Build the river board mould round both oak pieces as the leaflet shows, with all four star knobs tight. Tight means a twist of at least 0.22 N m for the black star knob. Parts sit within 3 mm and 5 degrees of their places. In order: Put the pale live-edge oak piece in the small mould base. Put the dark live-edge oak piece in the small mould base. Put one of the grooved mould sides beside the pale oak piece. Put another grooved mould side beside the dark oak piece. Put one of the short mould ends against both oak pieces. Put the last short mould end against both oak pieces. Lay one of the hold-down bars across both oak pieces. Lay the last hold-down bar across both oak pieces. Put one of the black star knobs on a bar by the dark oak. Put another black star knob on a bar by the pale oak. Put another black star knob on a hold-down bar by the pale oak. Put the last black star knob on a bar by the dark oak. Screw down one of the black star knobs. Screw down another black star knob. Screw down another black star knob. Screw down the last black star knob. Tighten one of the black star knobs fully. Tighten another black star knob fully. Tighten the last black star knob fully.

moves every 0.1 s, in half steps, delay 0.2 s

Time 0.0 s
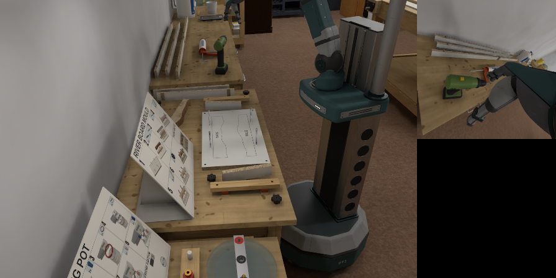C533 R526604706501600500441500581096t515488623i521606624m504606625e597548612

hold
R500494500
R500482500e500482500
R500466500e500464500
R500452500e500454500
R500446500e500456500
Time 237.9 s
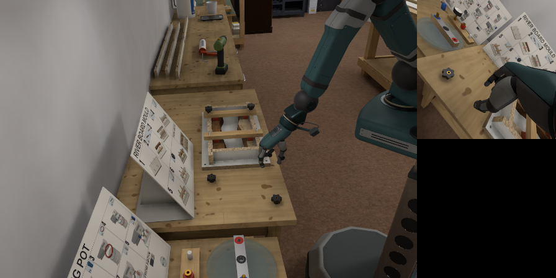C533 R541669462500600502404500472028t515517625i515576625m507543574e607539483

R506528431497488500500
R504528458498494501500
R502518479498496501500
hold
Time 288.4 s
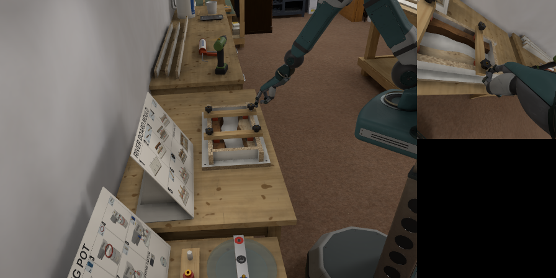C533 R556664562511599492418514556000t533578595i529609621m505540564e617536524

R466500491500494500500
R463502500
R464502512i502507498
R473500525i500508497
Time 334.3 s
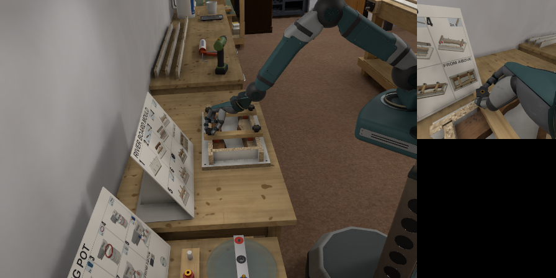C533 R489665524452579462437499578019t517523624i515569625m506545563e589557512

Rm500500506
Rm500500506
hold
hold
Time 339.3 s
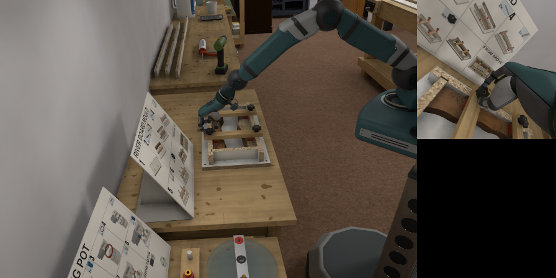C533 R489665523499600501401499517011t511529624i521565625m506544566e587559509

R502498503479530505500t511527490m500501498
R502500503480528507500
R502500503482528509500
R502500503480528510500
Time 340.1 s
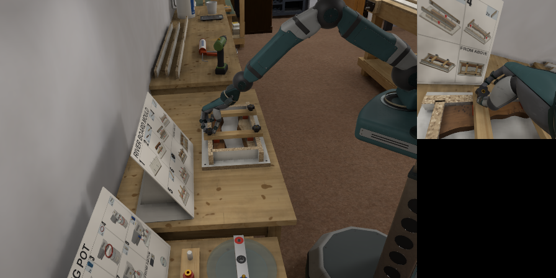C533 R489665524482595474417500556012t514529624i521566626m506545563e589557511

R503500500480526517500
R504500502480524517500
R506500501480524520500i504475490
R506500501481522521500
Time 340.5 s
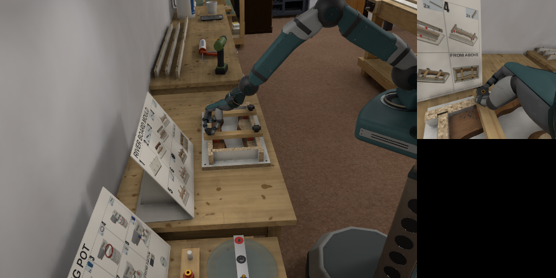C533 R489665524466587466429500570012t518527624i515565625m506545563e589556511

R506500501483518517500
R504500499486514515500
R504500499489510513500
R503498500493506508500t505529489
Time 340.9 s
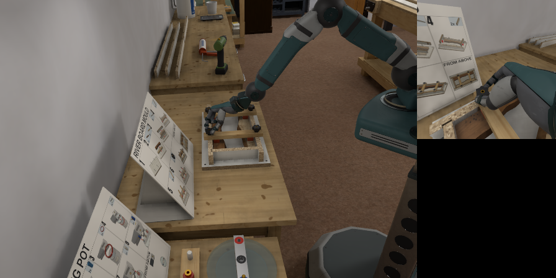C533 R489665524449577461439499579013t518527624i515565625m506545563e589557512

R502498499
hold
hold
hold
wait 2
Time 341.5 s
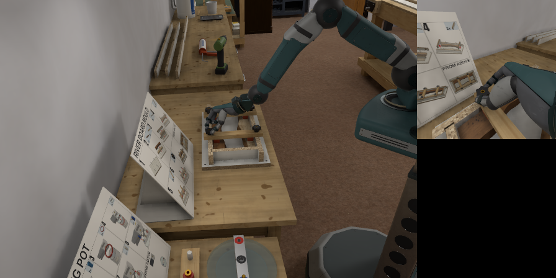C533 R489665524446574461441499580012t518528624i515565625m506545563e588558512

R502496499
Rt505528489
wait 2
Rt502515496i502487496
Rt501500500i500499500
Rt500498500i500502500
Rt501496500i500504500
Rt500490500i500509500m500500502
Rt499491500i501511500m500499506
Rt498494500i500506500m500500506
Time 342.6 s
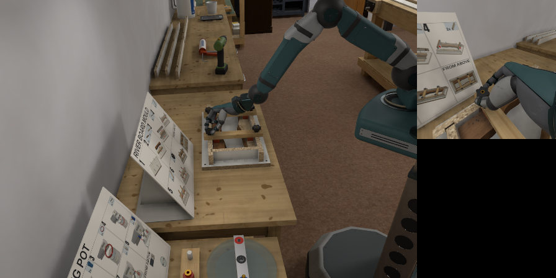C533 R489665524446574460441500581018t518524624i515569625m506545563e589557512

Rt498499500i500501500m500500506
Rm500500505
Rm500499505
hold
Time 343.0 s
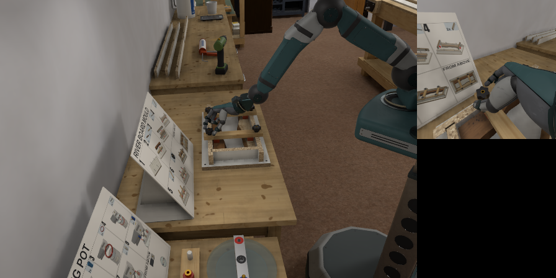C533 R490665524446574460441500581028t516517625i515576625m506544570e589557512

hold
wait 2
R501502502
hold
hold
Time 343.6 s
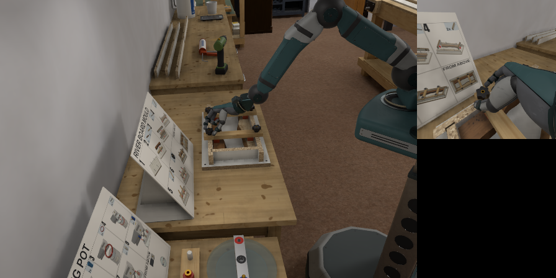C533 R490665524446574460441500581027t516518625i515576625m506543574e589557512

hold
R499498498505496496500
R497498500511492494500
R497496500517486493500
R497498500520482490500
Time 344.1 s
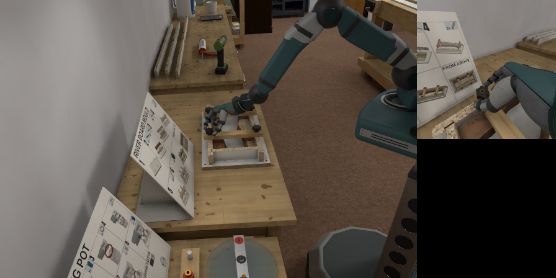C533 R490665524448576461439499579027t516518625i515576625m506543574e589557512

R498496497523480488500
R498498497523478488500
R496496498523478488500
R496498498525476487500
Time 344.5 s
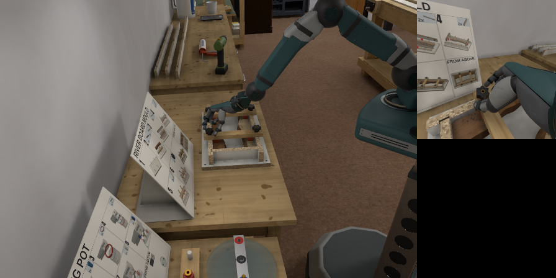C533 R489665523459585467429492570027t516518625i515576625m506543574e589556511

R498498497525476487500
R498498497523476488500
R498498497523476491500
R498498497522474489500
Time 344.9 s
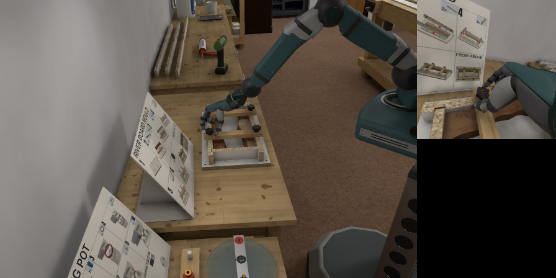C533 R489665523472593477417488554027t516518625i515576625m506543574e589556511

R498500497523474488500
R498498497522474489500
R498500497522474489500
R496498495522474489500
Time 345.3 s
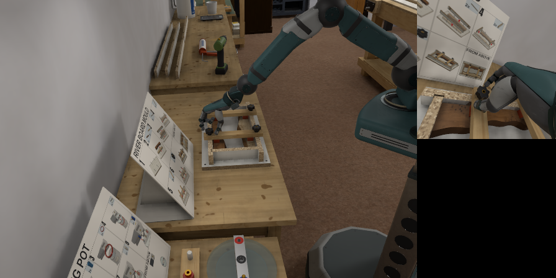C533 R489665523483598490407488535027t516518625i515576625m506543574e589557510

R499500496522474489500
R498498497520474490500
R498500497520474490500
R498500497520474490500
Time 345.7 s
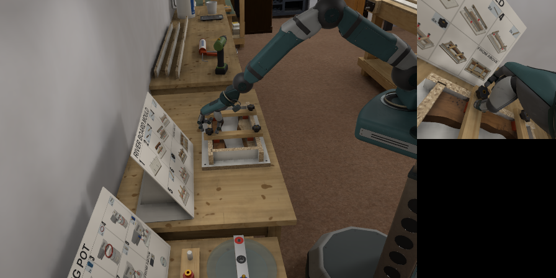C533 R489665523492600503401492515027t516518625i515576625m506543574e588557509

R500500497516478491500
R500500497512484493500
R500500497509488496500
R499498498506490495500
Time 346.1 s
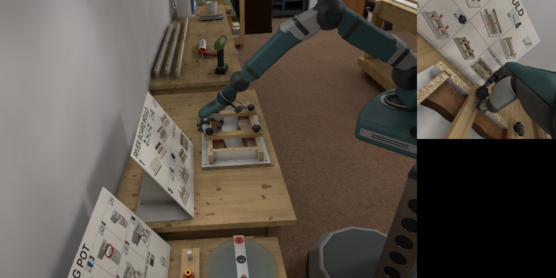C533 R489665523497599515400498497027t516518625i515576625m506543574e587558508

hold
R500500500
hold
hold
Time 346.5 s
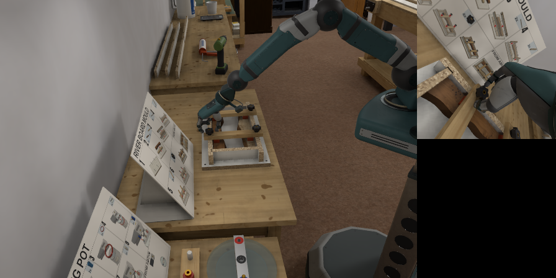C533 R489665523499598519400500491027t516518625i515576625m506543574e587559508

Rt499505500i500495500
hold
Rt500505500i500495500
Rt500505500i500495500
Rt500505500i500495500
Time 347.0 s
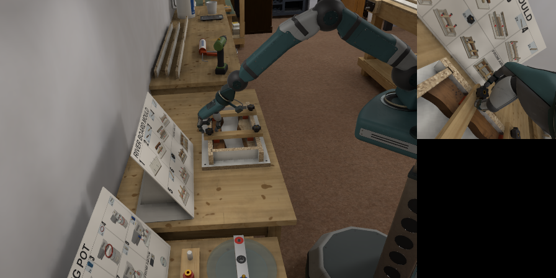C533 R489665523499598519400500491021t515521625i515572625m506543574e587559508

Rt500505500i500495500
Rt500505500i500495500
Rt500501500i500498500
Rt501511497i502489497m500500499
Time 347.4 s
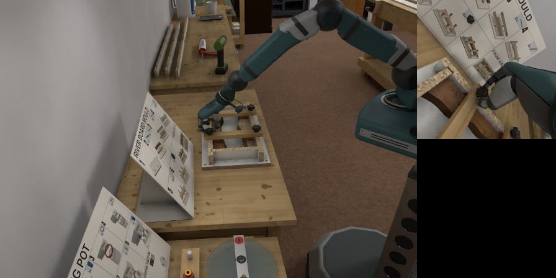C533 R489665523499598519400500491014t515526625i515568626m506543574e587559508

Rt502522493i503479493m500500497
Rt503529489i505472489
R500498500496506501500m500500497
R500498500491512502500t503528489i503472488m500500497
R500500500486518501500i498472488m500500497
R500498500482524499500t507528489m500500497
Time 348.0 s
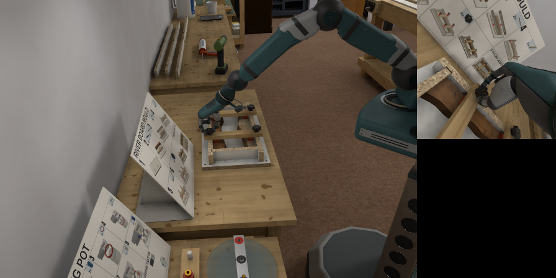C533 R489665524499599516400499495010t512529624i526564625m507543570e587559509

R501498502480528500500t512528490m500500497
R500498507478530501500t513529489i502473489m500500497
R503496508478532504500i504474490m500500497
R504498505479532505500i501473489m500500497
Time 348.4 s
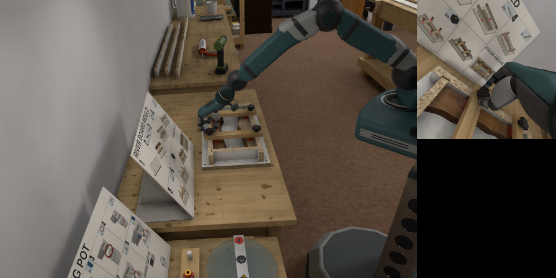C533 R489665523500600502401500515011t512528624i519565625m507544566e587559509

R502498499479530505500t510528489i495472487m500501498
R502498506479530508500i505473489m500501498
R503498508479530508500
R505498506480530510500
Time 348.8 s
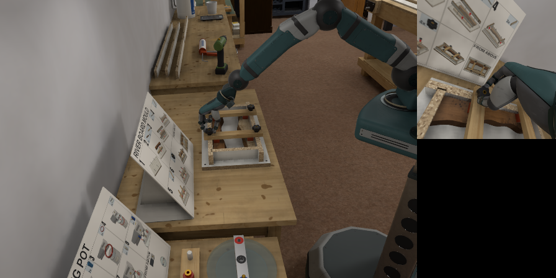C533 R489665523494599487407500536012t513528624i515566625m507544563e588558510

R505500506478530511500
R506500508478530514500
R506500508479530515500t512529489
R506500508479528515500
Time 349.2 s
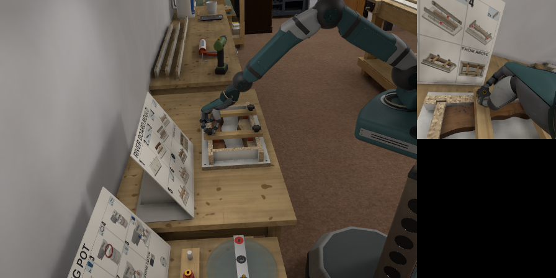C533 R489665523482595474417500555012t512529624i516566625m507545563e589557511

R508500507479528518500
R508502507480526520500
R508502507480524520500t514528489
R508502507479524523500
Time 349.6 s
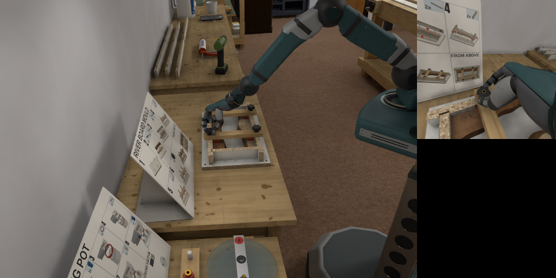C533 R489665523465587465429499570011t511529624i516567626m507545563e589556511

R508502507481522521500
R506502508483518520500
R505502506487512517500t515527490
R503500508491508512500
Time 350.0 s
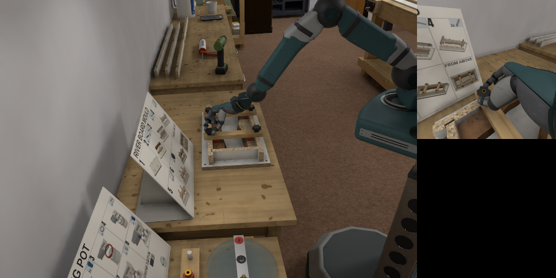C533 R489665523447575460440500580011t511530623i516567626m507545563e589557511

R503500508495506506500
hold
Rt516527490
hold
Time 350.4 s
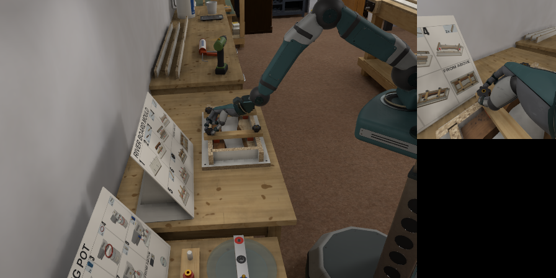C533 R489665523442571460443500582011t511530623i516568626m507545563e588558512

Rt512521494i502478493
Rt504507498i500492498
Rt500499500i500501500
R500500507t500497500i500503500
Rt500495500i500505500
Rt503489500i500509499m500499505
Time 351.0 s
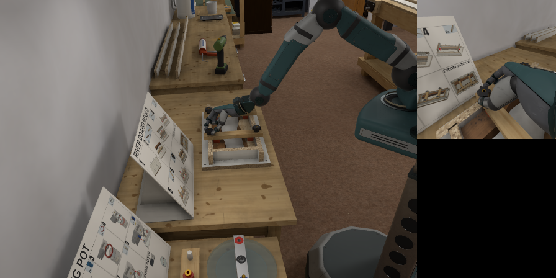C533 R489665523442571460443500582014t511528623i516570626m507545563e588558512

Rt504488500i499505499m500498507
Rt504492501m500498508
Rt502498501m500500506
Rm500501505
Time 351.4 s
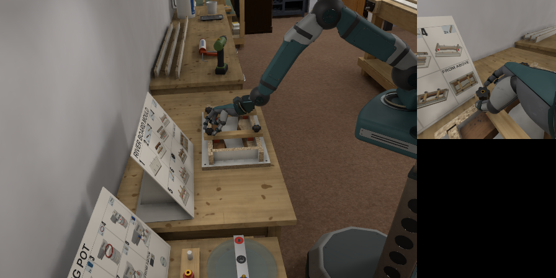C533 R489665524442570460443500582028t514516624i516577625m507543569e588558512

Rt500502500
hold
Ri500499500
R500496500
R503482500502498499500
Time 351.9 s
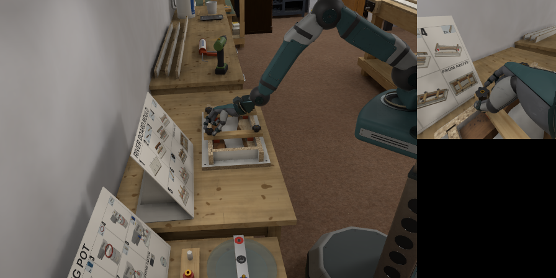C533 R490665524442570460443500582027t515518624i515576625m507543574e588558512

R504466499503498498500
R510456500508494497500
R517460500514490495500
R524470499518486491500
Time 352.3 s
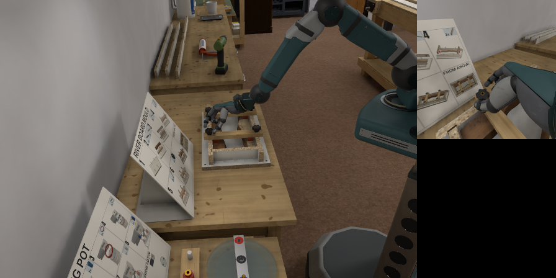C533 R490660524443572460442499582027t515518624i515576625m507544574e591554511

R530480497523482491500
R532488496526480488500
R535494497528478487500
R535498497528478487500
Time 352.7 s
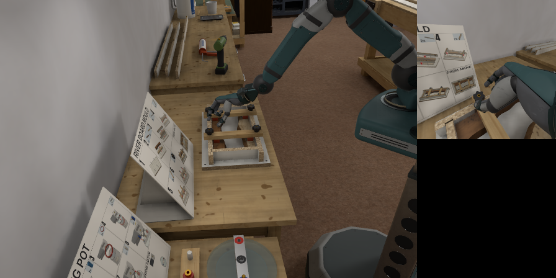C533 R496655524451581466433491574027t515518624i515576625m507544574e597547510

R535498497526478488500
R535498497526478488500
R535498497526478488500
R535498497526476488500
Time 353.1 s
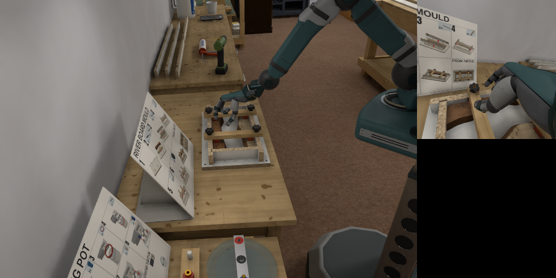C533 R504655524464590477421484559027t515518624i515576625m507544574e601543510

R534498495525476487500
R534500495525476487500
R535500497525476487500
R535498497524476489500
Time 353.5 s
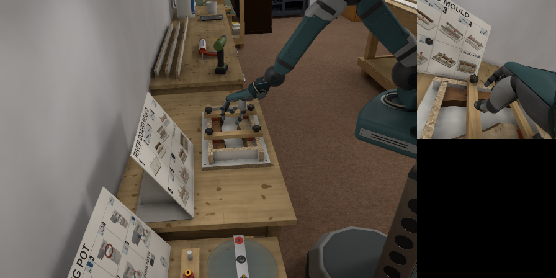C533 R512654523475596490411481541027t515518624i515576625m507544574e605540509

R536500496524476489500
R535500494523474488500
R536500496523474488500
R535500497523474488500
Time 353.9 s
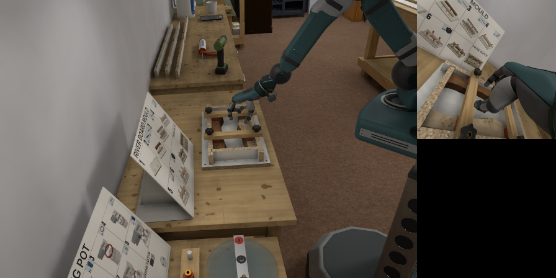C533 R520655523484599504404483521027t515518624i515576625m507544574e609536508

R535500497523474488500
R535502497523474488500
R535502497523474491500
R535506497520476490500
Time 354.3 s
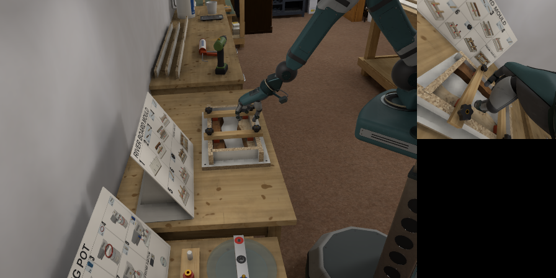C533 R528655523490598519401490499027t515518624i515576625m507544574e613534506

R529508499518478491500
R522514499512484493500
R513518498508490494500
R507514500
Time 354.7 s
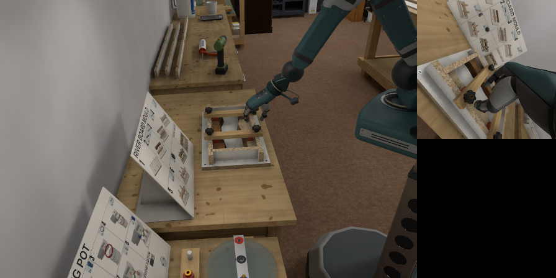C533 R535656523492595531402498481027t515518624i515576625m507544574e615533506

R503506500502498499500
hold
hold
R500502500504496502500
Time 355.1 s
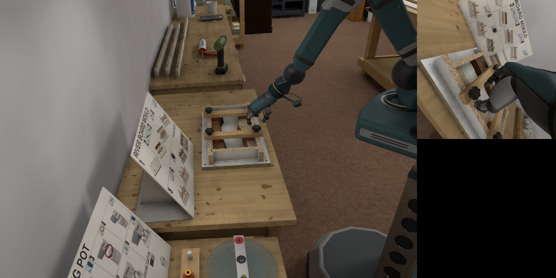C533 R536658523492594534403500477027t515518624i515576625m507544574e614533506

R499504498507492502500
R500508497511488504500
R500512497514484505500
R500514497514486505500
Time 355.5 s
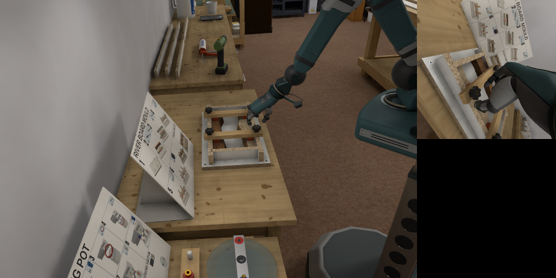C533 R536659523490593536404500474027t515518624i515576625m507544574e613534506

R502516499510488503500
R502520499507494502500
R500522500
R500516500
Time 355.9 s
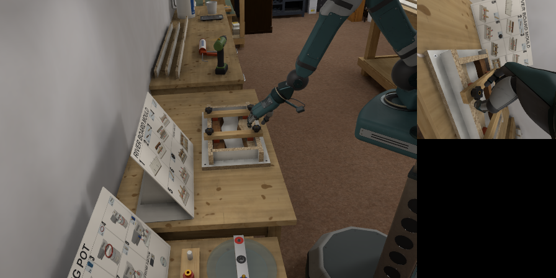C533 R536662523483589543407500465027t515518624i515576625m507544574e610536506

hold
hold
Rt500504500i500496500
hold
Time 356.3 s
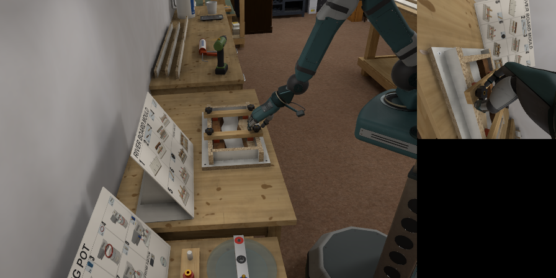C533 R536665523483588544407499464027t515518624i515576625m507544574e608537506

Rt500504500i500496500
Rt500504500i500496500
Rt500504500i500496500
Rt500504500i500496500
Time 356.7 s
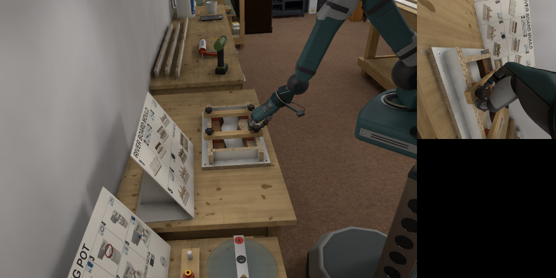C533 R536665523483588544407499464021t515522624i515572625m507544574e608537506

Rt500504500i500496500
Rt500504500i500496500
Rt500499500i500499500
Rt501509498i501491498m500500499
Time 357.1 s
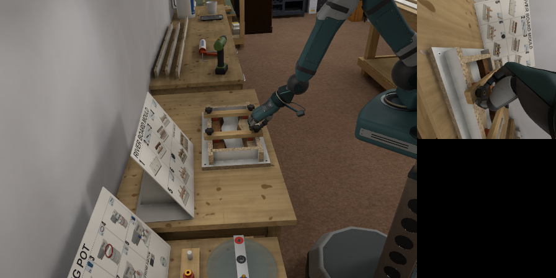C533 R536665523483588544407499464014t515526624i516566625m507544574e608537506

Rt502520494i503481494m500500497
Rt503529490i504474490
Rt503527490m500500497
R500500500496504498500t503528490i504474490m500500497
R498498501489510496500m500500497
R497498502484518495500m500500497
R498500501480522493500m500500497
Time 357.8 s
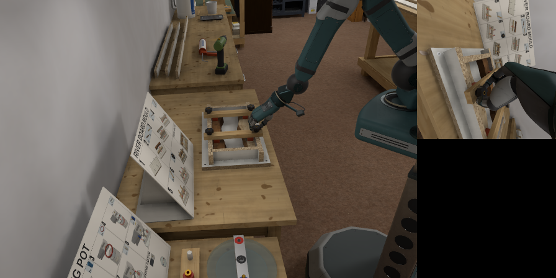C533 R535664523485590541405499468012t515527624i521565625m507544569e608537507

R500500500477526492500
R498500501475528493500t505529489m500500497
R500498503475530496500
R500498503476530498500t509529489m500500497
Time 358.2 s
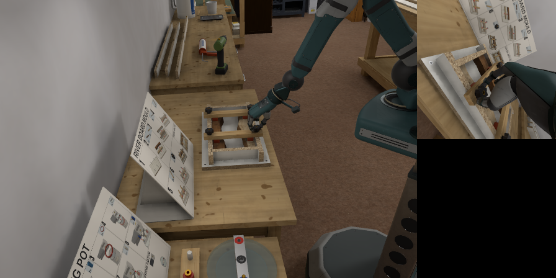C533 R535664523495596528401499486012t512527624i523563625m507544566e609537507

R500498503476530498500
R500498503477532499500t512529489i496476489m500501498
R500498503478532501500t514528490i496475489
R501498504477532502500t516529489
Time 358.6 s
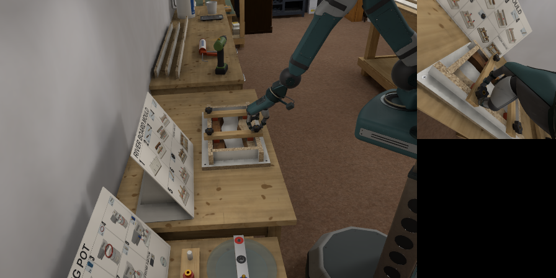C533 R535665523500599511400499508011t509528624i522563625m507544563e609537508

R500498507478532504500t515529489i502476490
R502498506479532505500
R504498505479532508500
R502498506479532508500
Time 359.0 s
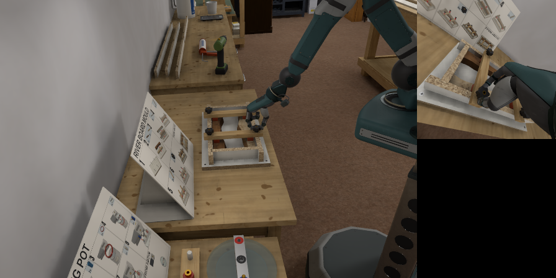C533 R535665523498600496405500530013t512527624i516565625m507545562e609537509

R503498508478532511500
R505500506478532511500
R505500506479532513500t514529489i504476491
R505500506481532514500
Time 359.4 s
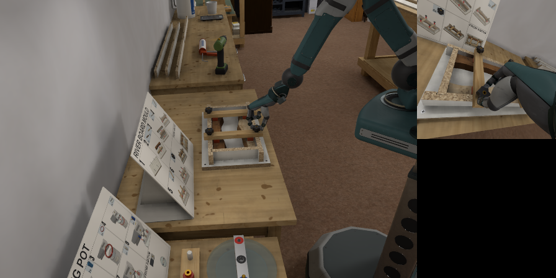C533 R535665523489598482414500551013t512527624i515565625m507545562e609537510

R505500506481528514500
R505500506482524513500
R505500506488520511500t516529489
R505500506492514509500
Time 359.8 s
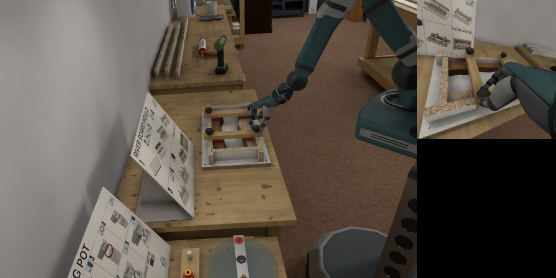C533 R536664523475593473426500567013t511528624i515566625m507545562e609537511

hold
hold
Rt512522493i503481494
Rt505507499i501493499
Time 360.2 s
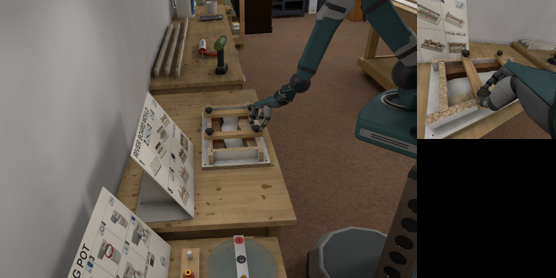C533 R536664523470591471429499570013t511528624i515566625m507545562e608538511

Rt500499500i500501500
R501500504t500497500i499503500
Rt500495500i499505500
Rt503490500i500510499m500499505
Rt505490500m500499506
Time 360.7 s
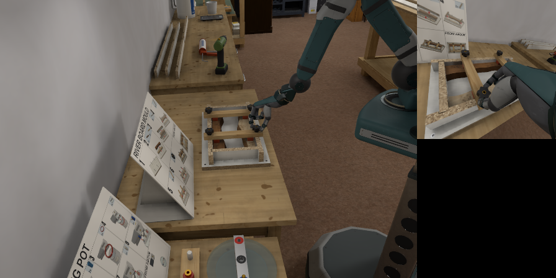C533 R536664523470591471429500571018t510525624i515570626m507545562e608538511

Rt504494501i501504500m500501507
Rt502499500m499500506
Ri500498500m499500506
hold
